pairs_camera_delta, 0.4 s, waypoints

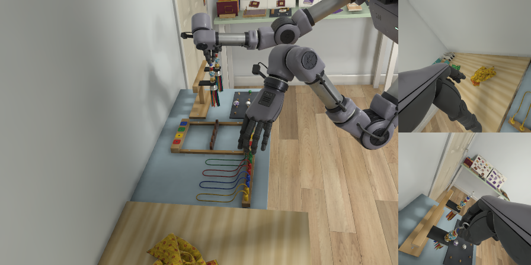R 46 -313 1574, 11 81 58, 30 -58 76, 4, tips 15 38 124, 21 57 125, 5 57 125, -12 43 56, -28 40 51. L 155 11 1002, 2 82 57, 62 -46 64, 96, tips 15 12 123, 26 -105 124, 5 -106 125, -16 -106 122, -40 -102 103. Base. Camera 934, -11 -81 -58

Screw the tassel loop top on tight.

R: position x=+0 y=+1 z=+0 rotation rx=-0.1 ry=-0.2 rz=+0.0 grip=-4 thumb thumb_x=+1 thumb_y=+9 thumb_z=-3 index index_x=+0 index_y=-5 index_z=-2 middle middle_x=+0 middle_y=-5 middle_z=-2 ring ring_x=+0 ring_y=+0 ring_z=+0 little little_x=+0 little_y=+0 little_z=+0 | L: position x=+0 y=-1 z=+0 | base forward=+0 left=+0 turn_left=+0.0
